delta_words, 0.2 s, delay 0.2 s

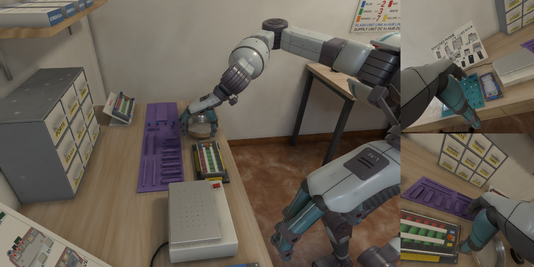R -6 541 816, -5 100 0, -99 -5 12, 89, tips 21 3 153, 34 112 154, 9 112 155. L 193 351 245, 0 100 0, 95 0 31, 119, tips 22 14 152, 30 -130 154, 6 -130 154. Base. Camera 621, 0 56 83, 100 0 0

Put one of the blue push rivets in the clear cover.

R left 22 away 15 cw 2 close 17t501509500i500489500m500491500 L right 0 B500500500
